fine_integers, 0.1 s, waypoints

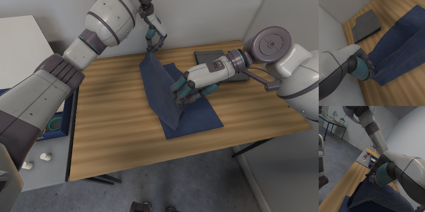R 452 -20 256, -15 37 -92, -32 86 40, 0, tips 21 54 150, 29 71 154, 6 68 153. L 827 168 156, -13 34 -93, -35 86 36, 0, tips 18 -55 151, 29 -69 155, 6 -69 155. Base. Head 10 58. Camera 184 12 646, 52 9 -85, 17 -98 0
45217,-2033,25556,5394,-29470,-6061,0,2104,5385,15050,2902,7105,15430,606,6843,15291,82653,16827,15566,5803,-29655,-5562,0,1757,-5473,15058,2862,-6901,15462,564,-6931,15481,0,0,0,1751,10197

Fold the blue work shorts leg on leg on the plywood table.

46694,-5939,23387,5342,-29257,-6532,0,2566,8020,13730,2880,4890,14508,605,6129,14968,83586,14569,14314,5782,-29617,-5787,0,2614,-8216,13778,2892,-4490,14358,678,-5581,14826,-13,4,-1,1587,10220
